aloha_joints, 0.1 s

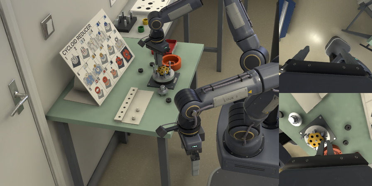R joints 7 30 17 90 -31 68 -38, 497 -213 83, 0 0 -100, 86 -51 0, 9. L joints 7 -21 -27 104 -26 84 -4, 202 461 200, 0 0 -100, 47 -88 0, 110. Torso joints 405. Base. Camera -10 1367 1186, 29 -74 -61, -95 -30 -9
[0.114, -0.373, -0.463, 1.823, -0.456, 1.466, -0.067, 1.00, 0.118, 0.522, 0.298, 1.564, -0.538, 1.183, -0.655, 0.08, 0.405, 0.000, 0.000, 0.000]

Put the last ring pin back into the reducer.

[0.114, -0.373, -0.463, 1.823, -0.456, 1.466, -0.067, 1.00, 0.119, 0.525, 0.297, 1.567, -0.540, 1.177, -0.654, 0.00, 0.405, 0.000, 0.000, 0.000]
